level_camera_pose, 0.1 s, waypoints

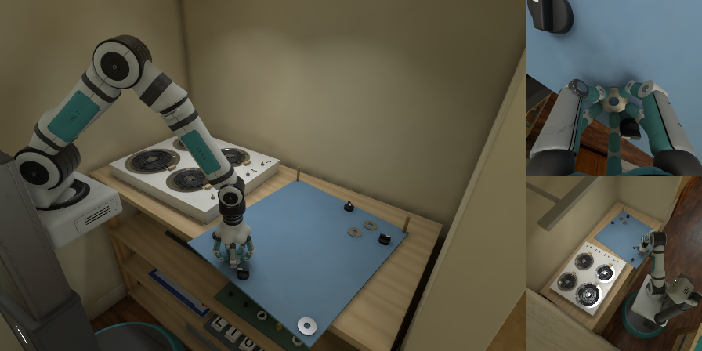R -77 735 728, 0 100 0, 61 0 -79, 35, tips 0 -24 145, 24 -8 145, 16 21 146, -16 22 145, -26 -8 146. Base. Camera 761, 1 51 86, 100 -2 0
R481684432500600500561500421035t500500500i500500500m500500500r500500500l500500500 B500500500

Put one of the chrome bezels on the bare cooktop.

R480681433500600500561500421021t500509496i483506491m489485491r510485491l517506491
